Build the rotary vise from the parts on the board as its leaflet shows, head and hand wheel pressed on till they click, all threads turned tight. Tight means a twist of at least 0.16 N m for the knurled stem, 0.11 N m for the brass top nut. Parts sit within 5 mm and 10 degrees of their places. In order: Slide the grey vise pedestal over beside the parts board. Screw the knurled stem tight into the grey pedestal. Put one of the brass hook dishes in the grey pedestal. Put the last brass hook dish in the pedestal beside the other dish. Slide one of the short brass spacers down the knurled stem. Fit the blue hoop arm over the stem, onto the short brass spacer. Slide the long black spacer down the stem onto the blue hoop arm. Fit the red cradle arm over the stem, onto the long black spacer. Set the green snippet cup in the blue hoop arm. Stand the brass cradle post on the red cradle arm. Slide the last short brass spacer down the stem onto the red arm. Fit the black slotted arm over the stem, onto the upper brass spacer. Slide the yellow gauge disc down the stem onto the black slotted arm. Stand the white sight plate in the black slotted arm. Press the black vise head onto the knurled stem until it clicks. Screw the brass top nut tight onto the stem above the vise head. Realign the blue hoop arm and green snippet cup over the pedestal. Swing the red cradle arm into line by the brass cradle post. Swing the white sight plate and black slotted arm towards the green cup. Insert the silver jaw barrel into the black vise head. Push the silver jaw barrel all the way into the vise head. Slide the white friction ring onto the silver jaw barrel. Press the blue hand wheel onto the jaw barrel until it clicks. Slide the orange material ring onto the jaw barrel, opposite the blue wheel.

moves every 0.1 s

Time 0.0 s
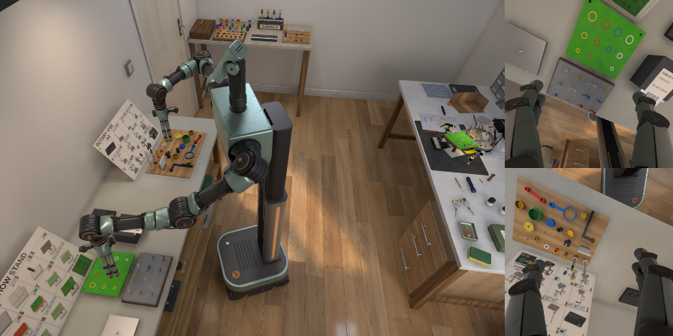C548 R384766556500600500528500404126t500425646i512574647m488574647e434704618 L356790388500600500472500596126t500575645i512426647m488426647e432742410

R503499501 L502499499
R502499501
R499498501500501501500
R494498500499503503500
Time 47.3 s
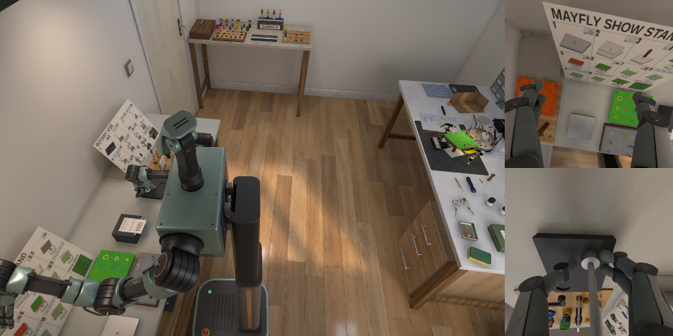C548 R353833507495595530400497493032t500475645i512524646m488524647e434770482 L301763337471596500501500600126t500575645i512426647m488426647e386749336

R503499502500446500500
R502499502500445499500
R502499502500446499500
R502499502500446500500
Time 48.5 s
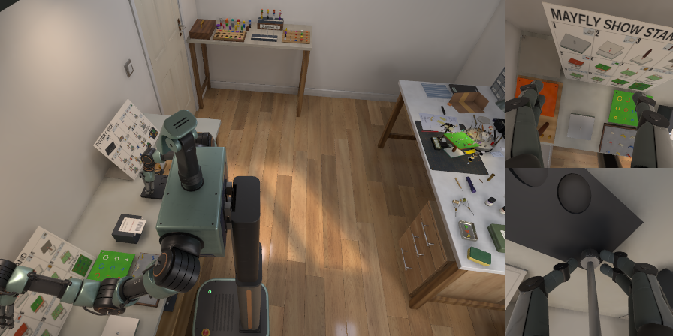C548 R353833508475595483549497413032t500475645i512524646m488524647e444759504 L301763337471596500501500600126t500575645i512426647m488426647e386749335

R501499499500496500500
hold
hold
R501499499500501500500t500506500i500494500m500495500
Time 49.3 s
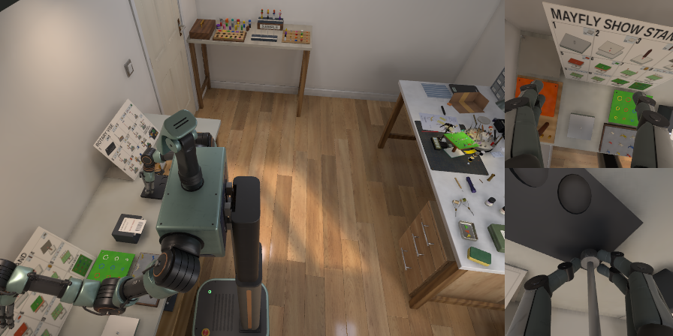C548 R353833508475596485545498411022t500480646i512520647m488519647e444759504 L301763337471596500501500600126t500575645i512426647m488426647e386749336

R502499498500523500500t500512496i500490497m500492497
R503499498500534500500t500520491i500483494m500486494
R503499497500542501500t500518492i500486495m500488495
R503499497500546501500t500519491i500486495m500488495
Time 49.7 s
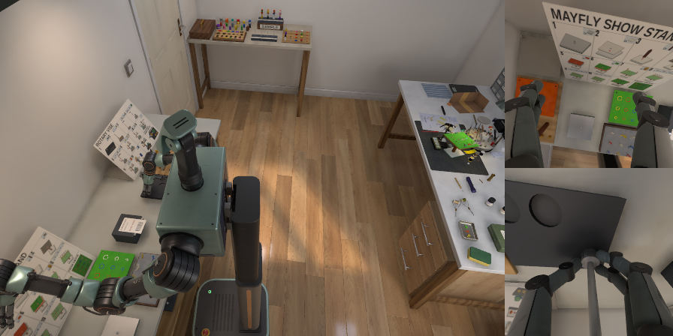C548 R353833508470595499495497400018t500482645i512518646m488517646e448761502 L301763337471596500501500600126t500575645i512426647m488426647e386749336

R502499496500548500500t500521490i500484494m500487495
R502499496500550500500t500524489i500481493m500485494
R501498496500552500500t500525487i500480492m500484493
R501498496500553500500t500524488
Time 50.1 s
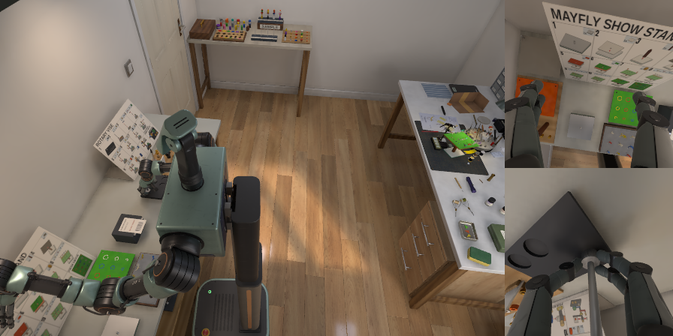C548 R353833508477595520428497431017t500483645i512518646m488516645e447766493 L301763337471596500501500600126t500575645i512426647m488426647e386749336

R500499496500555500500m500484494
R499499496500555500500
R499499496500556500500
R498499497500555500500
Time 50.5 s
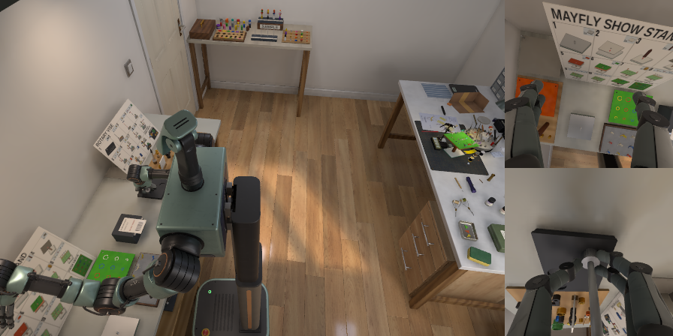C548 R353833507498595531400496506017t500483645i512518646m488516645e435770483 L301763337471596500501500600126t500575645i512426647m488426647e386749336

R498499497500555499500
R498498498500555500500
R497498498499555500500
R497499499499555500500
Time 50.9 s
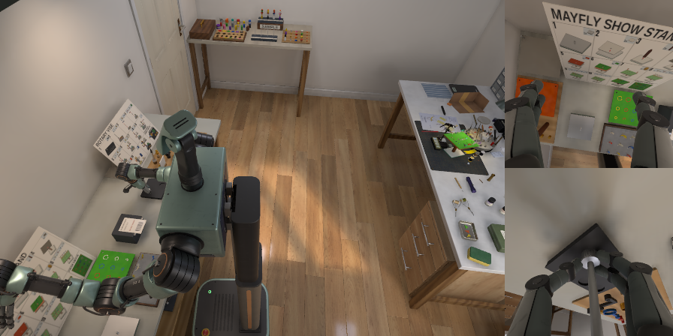C548 R353833507522595522437497577017t500483645i512518646m488516645e420767480 L301763337471596500501500600126t500575645i512426647m488426647e386749336

R498498500500555500500
R498498501500555501500
R498499501499555501500
R499498502499555501500
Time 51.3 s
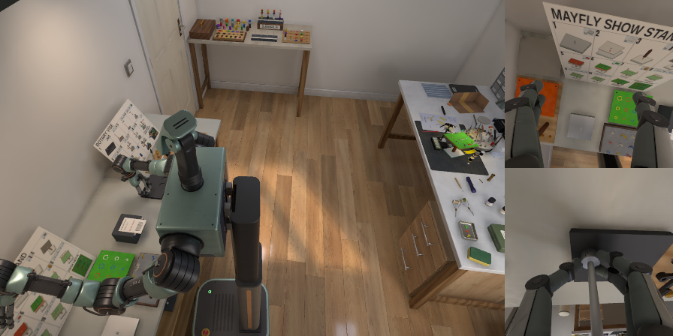C548 R352833507531595500513496599017t500483645i512518646m488516645e410760484 L301763337471596500501500600126t500575645i512426647m488426647e386749336

R499498502500555501500
R500498502500555501500
R501498502500554501500
R501498503500555501500m500486495
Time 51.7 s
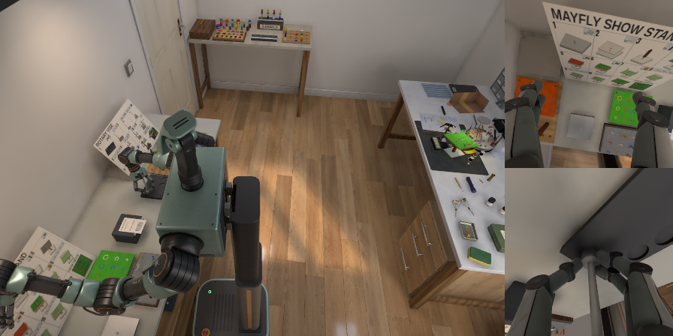C548 R352833507520595478582496557017t500483645i512519646m488516645e412757491 L301763337471596500501500600126t500575645i512426647m488426647e386749335

R502498502500554501500
R502498502500550501500
R502498501500540501500
R502498501500527501500
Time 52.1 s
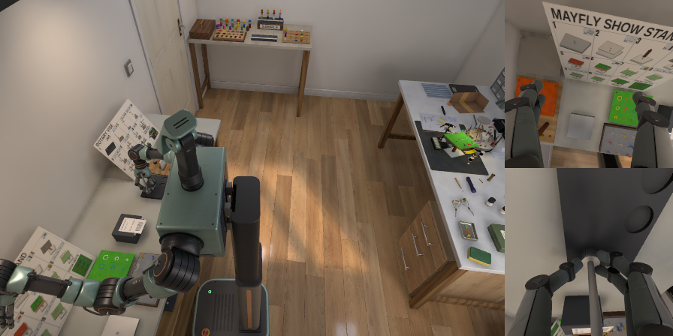C548 R352833508501596471600496493017t500483645i512519646m488516645e423759498 L301763337471596500501500600126t500575645i512426647m488426647e386749335

R502498500500513501500
hold
Rt500523489m500487496
R501498500t500517493i500485494m500492498
Rt500510496i500491497m500495499
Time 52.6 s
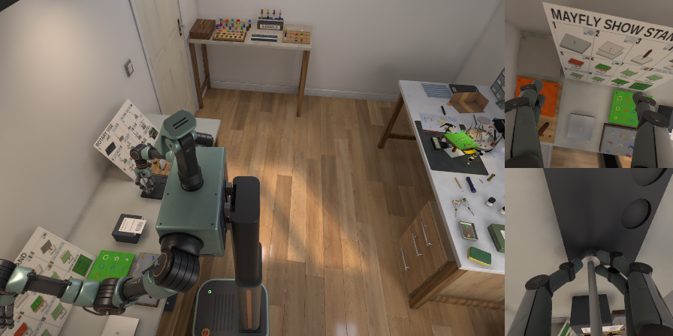C548 R352833508499595470599497487017t500483645i512519646m488516646e426759499 L300763337471596500501500600126t500575645i512426647m488426647e386749335

R501498500500498501500t500502499i500498499m500499499
R501498500500493500500t500499500i500501500m500500499
R500498499500484500500t500498500i500502500m500502500
R500499499501472500500t500497500i500503500m500503500
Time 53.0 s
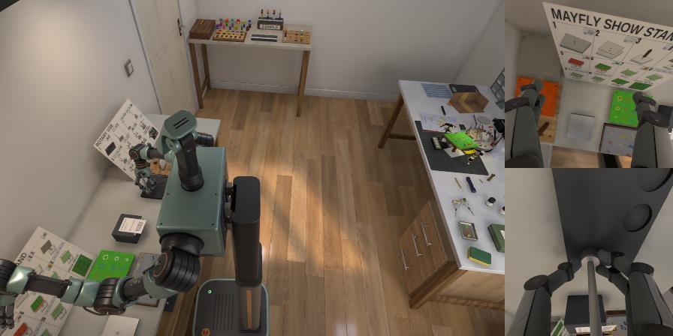C548 R352833508503595470600497499022t500480645i512521647m488518645e423758498 L301763337471596500501500600126t500575645i512426647m488426647e386749336

R499499498501458500500t500495500i500504500m500505500
R499499497500449500500i500503500m500506501 L501499499
R500499496500447500500t500497500m500505501
R500499496501445500500m500503501
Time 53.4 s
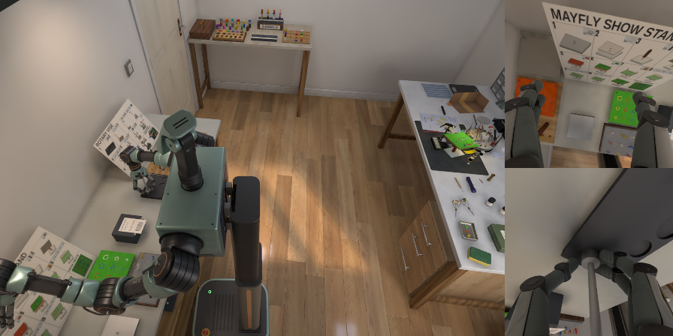C548 R352833507521595479577497563031t500476645i512524647m488523646e412757492 L300763337471596500501500600126t500575645i512426647m488426647e386749336

R501498496501444500500t500499500m500501500
R502498496500444499500
R503499496500445499500
R503499497500445500500
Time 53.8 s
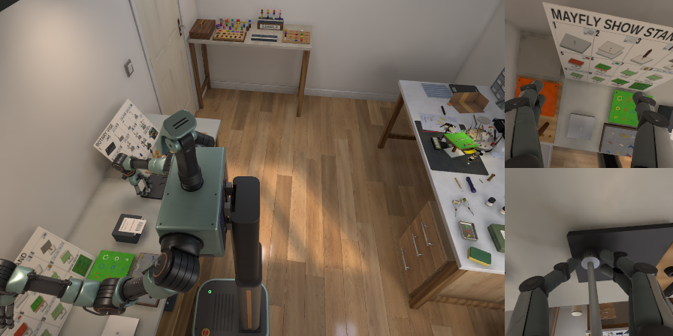C548 R352833507530595501506497600032t500475645i512524647m488524646e409760485 L301763337471596500501500600126t500575645i512426647m488426647e386749336

R503499498500446500500
R503499497500446500500
R504499498500444500500
R504499499500445500500
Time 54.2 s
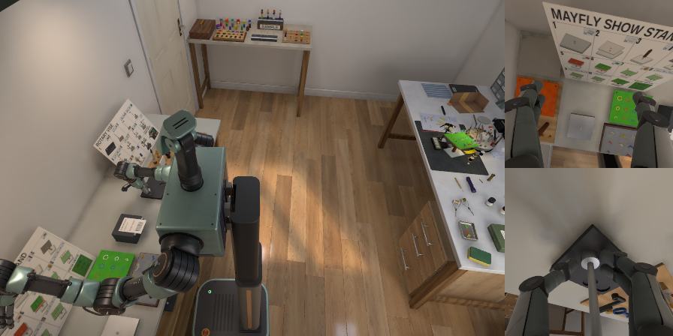C548 R353833506519595523430497571032t500475645i512524647m488524646e420767480 L301763337471596500501500600126t500575645i512426647m488426647e386749336

R504499499500447500500
R504499500501445500500
R503499501501446500500
R503499501500446499500
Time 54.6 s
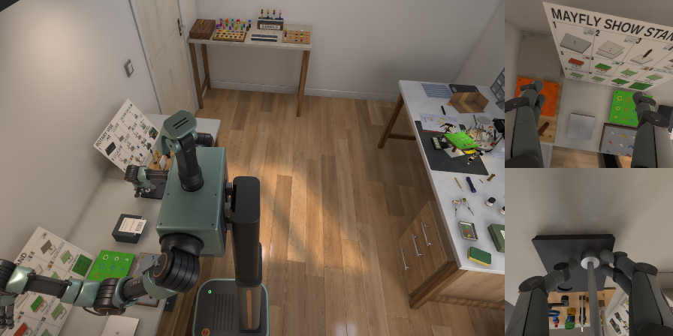C548 R353833507496595531400497498032t500475645i512524647m488524646e435770482 L301763337471596500501500600126t500575645i512426647m488426647e386749335

R503499502500446499500
R503499502500446500500
R502499502500446500500
R501499502500446500500
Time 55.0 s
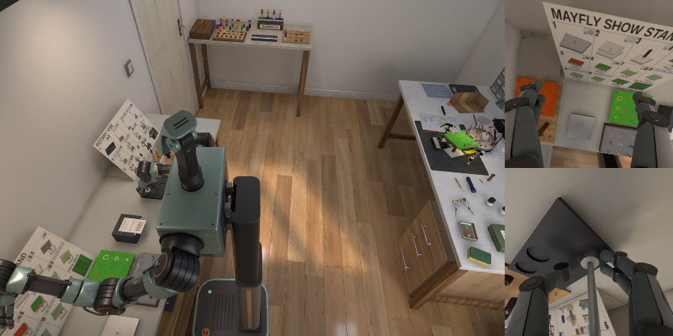C548 R353833507476595519433498426032t500475645i512524647m488524646e447767492 L301763337471596500501500600126t500575645i512426647m488426647e386749335

R501499502500449500500
R501499502500452499500
R500499502500453499500
R499498502500454500500
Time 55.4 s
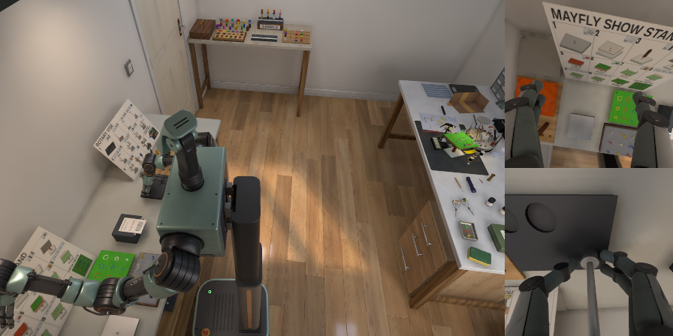C548 R353833508471596498500498400032t500475645i512524647m488524646e448761502 L301763337471596500501500600126t500575645i512426647m488426647e386749335

R500498501500460500500
R500499500500466500500
R500499500500478500500
hold
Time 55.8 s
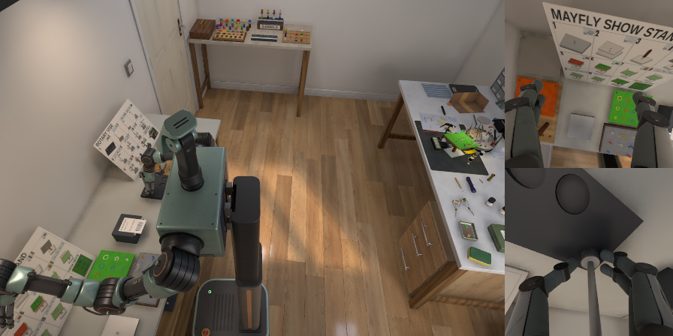C548 R353833508475596484547497412032t500475645i512524647m488524646e444759504 L301763337471596500501500600126t500575645i512426647m488426647e386749335

R502498499500498500500
hold
Ri500499500
Rt500505500i500495500m500491500
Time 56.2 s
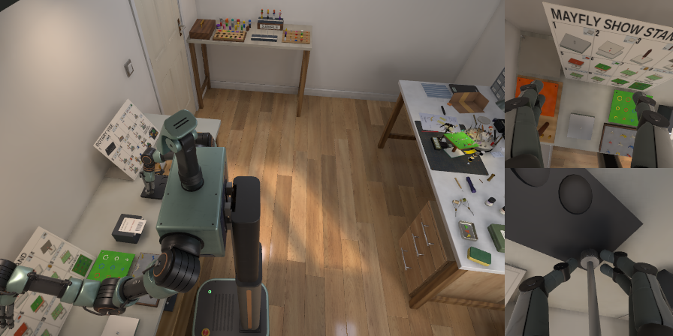C548 R353833508476596483549497413032t500475645i512524647m488524646e444759504 L301763337471596500501500600126t500575645i512426647m488426647e386749336

R500499499500501500500m500490500
R500499499500502500500i500495500m500495500
Rt500505500i500495500
R502499499500508501500t500505500i500499500
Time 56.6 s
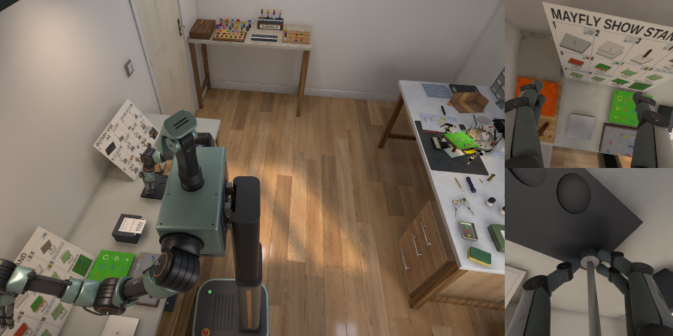C548 R353833508475596483547497412022t500480645i512520647m488518647e444759504 L301763337471596500501500600126t500575645i512426647m488426647e386749336

R502499499500519501500t500506498i500495498m500494498
R502499498500530500500t500516493i500486495m500485495
R502499497500539500500t500523488i500480492m500479492
R502499497500545500500t500522489i500482493m500482493
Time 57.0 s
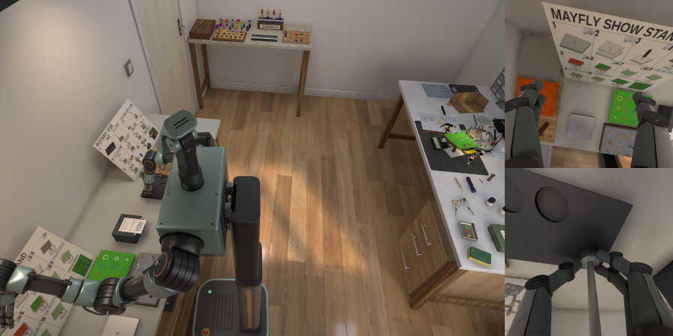C548 R353833508470595495508497400017t500482645i512518646m488515646e448760502 L301763337471596500501500600126t500575645i512426647m488426647e386749336

R503499497500547500500t500523489i500480492m500483493
R502499496500547500500t500523489m500483493
R501499496500551500500
R501499496500554500500
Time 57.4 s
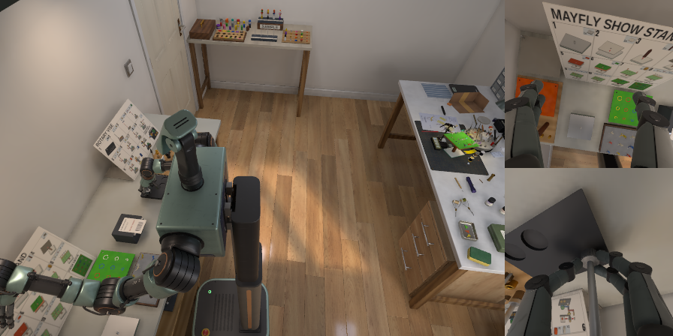C548 R353833508474595516440497420017t500482645i512518646m488514646e447766494 L301763337471596500501500600126t500575645i512426647m488426647e386749336

R500499496500555500500
R500499496500555500500t500522489m500484494
R499500496500554500500
R499500497500555500500t500522490m500486495
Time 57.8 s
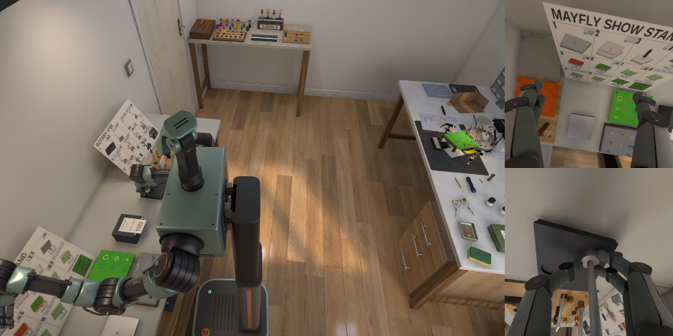C548 R353833507493595530401497488016t500483645i512518646m488513645e437770483 L301763337471596500501500600126t500575645i512426647m488426647e386749336

R498500497499556500500
R498500498499555500500
R498500499499554500500
R498500499499554500500
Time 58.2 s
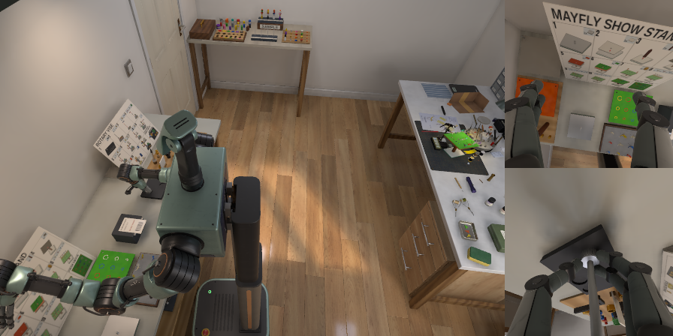C548 R353833507517595526424496565016t500483645i512518646m488513645e421767480 L301763337471596500501500600126t500575645i512426647m488426647e386749336

R498500500499554500500
R498500500499554501500t500521490i500481492m500487495
R498500501499556501500
R499500501499556501500
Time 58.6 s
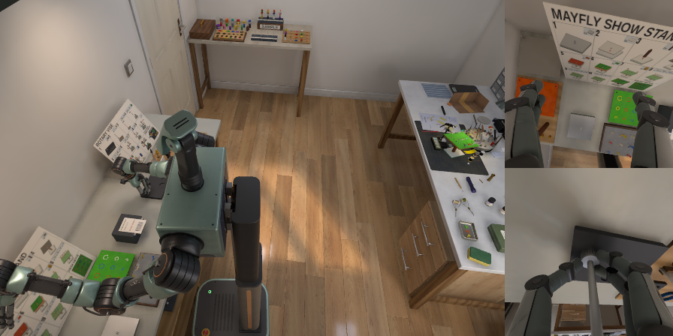C548 R352833507530595505496496600016t500483645i512518646m488513645e410760484 L301763337471596500501500600126t500575645i512426647m488426647e386749336

R499500501499554501500
R500500502499554501500
R500500502500556501500
R501500502500554501500
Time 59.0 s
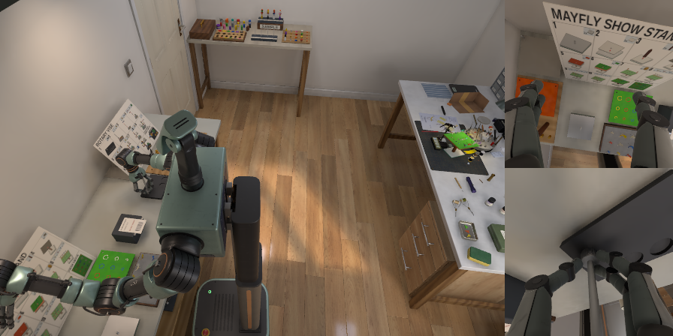C548 R352833507525595482570495571016t500483645i512518646m488514645e410757491 L301763337471596500501500600126t500575645i512426647m488426647e386749335

R502500502500555502500
R502500502500553502500
R502500501500544501500
R502500501499533501500
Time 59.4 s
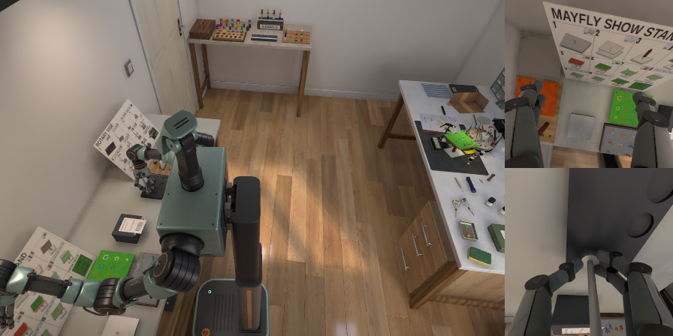C548 R352833508505596471600496504016t500483644i512518646m488514645e422758498 L301763337471596500501500600126t500575645i512426647m488426647e386749335

R501500500499518501500
R501500500500507500500t500521490i500479491m500486495
hold
hold
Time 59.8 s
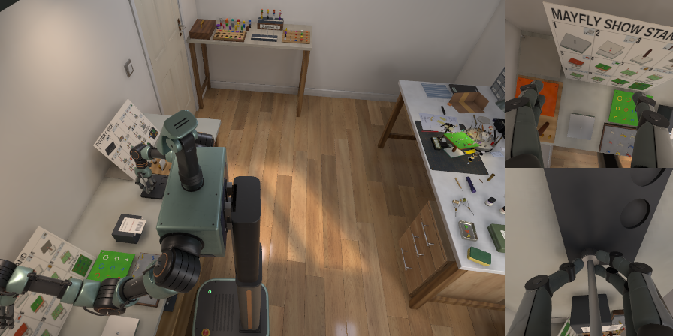C548 R352833508499596470599497487015t500484644i512518646m488514646e426759499 L301763337471596500501500600126t500575645i512426647m488426647e386749335

R501500500500499501500t500517493i500483493m500488496
R501500500500496501500t500506498i500493498m500495499
R500500499500486500500t500499500i500501500m500501500
R500501499500475500500t500498500i500502500m500502500
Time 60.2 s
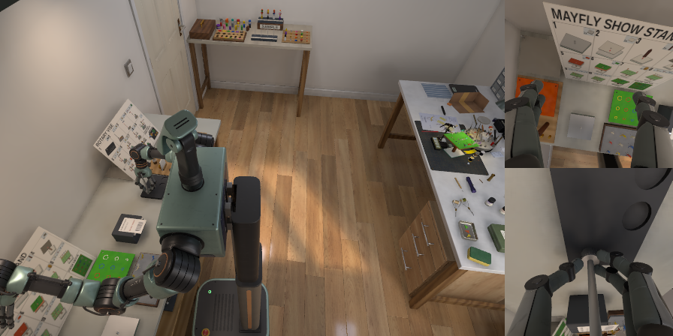C548 R352833508502595470600497496017t500483644i512520647m488514646e424758499 L301763337471596500501500600126t500575645i512426647m488426647e386749335

R499501499500462500500t500497500i500503500m500504500
R499500498501451500500t500496500i500503499m500505500
R499500498501446500500t500494501i500504500m500510501
R500500498500445500500m500511502
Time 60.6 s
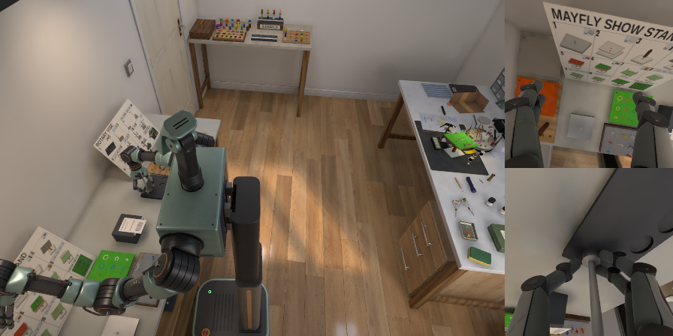C548 R352833507520596478582497558025t500478644i512524647m488517645e413757493 L301763337471596500501500600126t500575645i512426647m488426647e386749336

R501500498500445500500i500501500m500512502
R501498497500445500500m500505501
R502498496501446500500m500499500
R503498496501446500500t500499501
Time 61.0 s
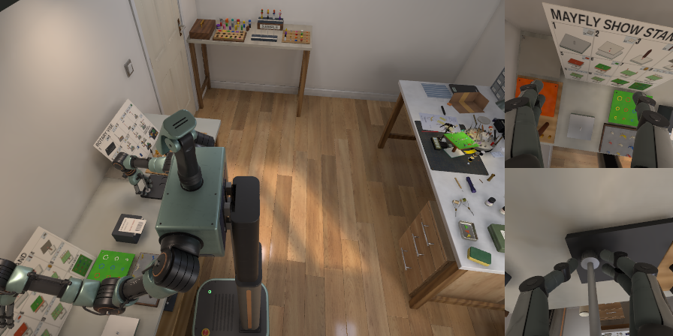C548 R352833507530595499514497599033t500476645i512525647m488527647e409759485 L300763337471596500501500600126t500575645i512426647m488426647e386749336

R504499496500445499500
R503499497500447499500t500499500
R503499498500446500500
R504499499500446500500
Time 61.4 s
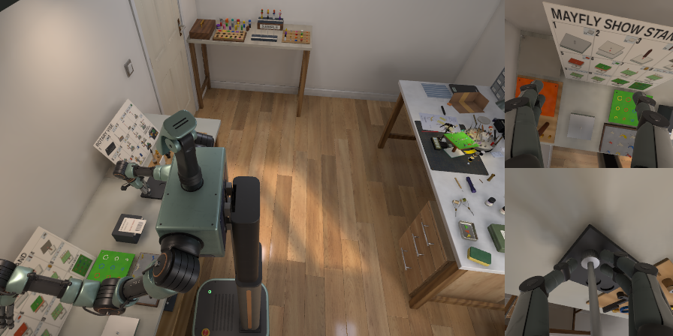C548 R352833506521595521437497577033t500475645i512525647m488524647e418766480 L301763337471596500501500600126t500575645i512426647m488426647e386749336

R504499499500446500500
R504499500500445499500
R504499501501445499500
R503500501500446500500
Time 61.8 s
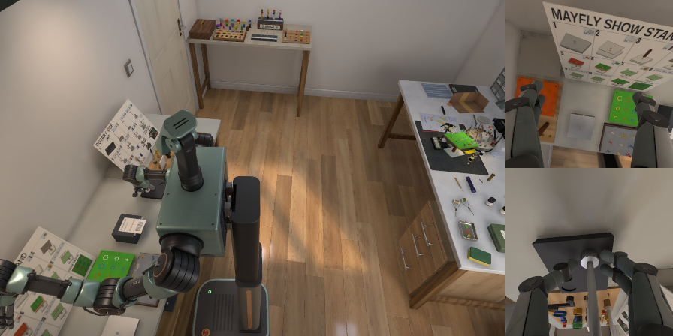C548 R353833507499595531400497506033t500474645i512525647m488524647e433770482 L301763337471596500501500600126t500575645i512426647m488426647e386749335

R503500501500447500500
R503499502500446500500
R503499502500445500500
R502499502500446500500
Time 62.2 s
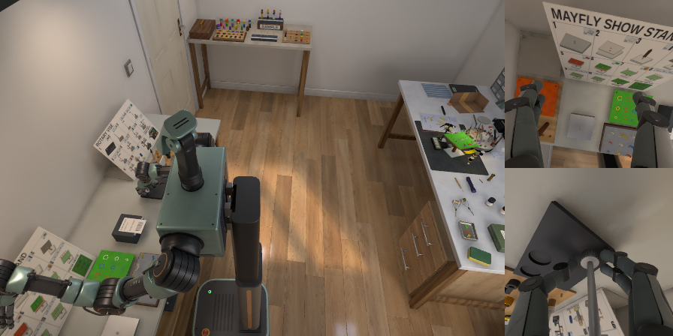C548 R353833507478595521426497433033t500474645i512524647m488524647e446768491 L301763337471596500501500600126t500575645i512426647m488426647e386749335

R501499502500447499500
R500498502500449499500
R500499502500452500500
R500499502500455500500
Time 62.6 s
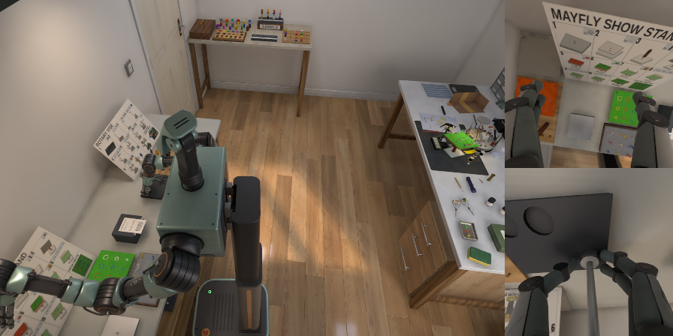C548 R353833508470595500493498400033t500474645i512524647m488524647e449762501 L301763337471596500501500600126t500575645i512426647m488426647e386749335

R500499501500458500500
R500498501500465500500
R500498500500475500500
R501498500500488500500
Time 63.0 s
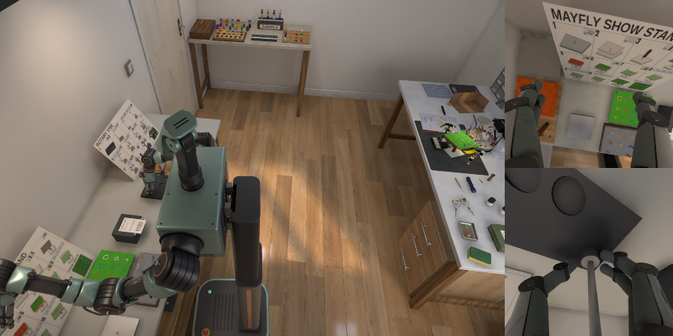C548 R353833508474595485543498410033t500474645i512524647m488524647e445759504 L301763337471596500501500600126t500575645i512426647m488426647e386749335

R501499499
hold
hold
R501499499500501500500t500507500i500495500m500495500
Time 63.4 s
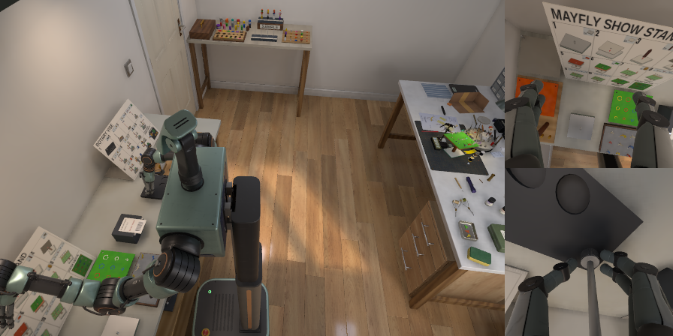C548 R353833508475595484546497411033t500474645i512524647m488524647e444759504 L301763337471596500501500600126t500575645i512426647m488426647e386749336

Rt500510500
R501499499500502500500t500504500i500495500m500495500
R501498499500504500500t500502500i500495500m500495500
R502498499500512500500t500499500i500499500m500495500
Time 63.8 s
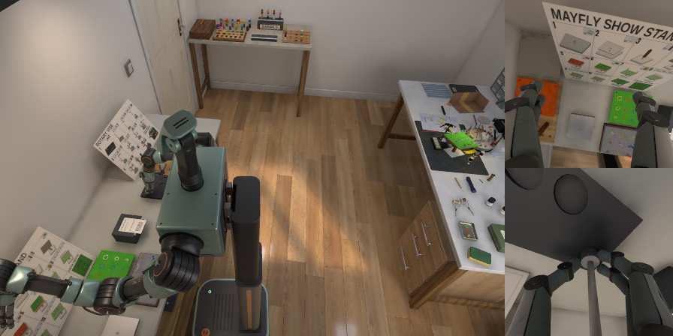C548 R353833508474595485543497410022t500480646i512520647m488519647e445759504 L301763337471596500501500600126t500575645i512426647m488426647e386749336

R502499499500522500500t500511496i500493497m500493497
R502499498501533501500t500521491i500486494m500487494
R502499497501541501500t500522491i500485495m500486494
R502499496500546500500i500486495
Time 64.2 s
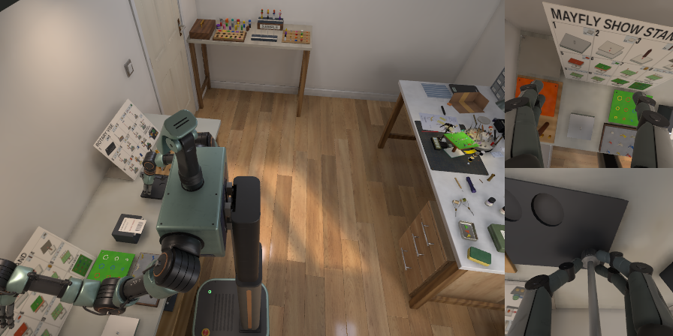C548 R353833508470595499498498400017t500483645i512518646m488516645e449761502 L301763337471596500501500600126t500575645i512426647m488426647e386749336

R501499496499547500500t500520491i500485495
R501500496500550500500t500523488i500481492m500485494
R500500496500552500500t500525487i500480491m500483493
R499500496500554500500t500524488i500480492
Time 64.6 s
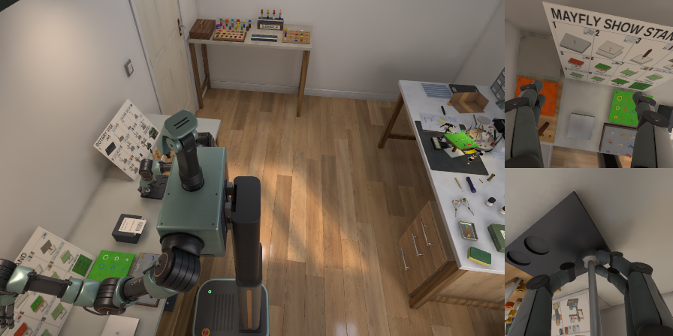C548 R354833508477595519431498427015t500485644i512518646m488516645e446767492 L301763337471596500501500600126t500575645i512426647m488426647e386749336

R499500496500555501500t500522489
R498501496500554501500i500479492
R497501497499553500500
R497501498499553500500
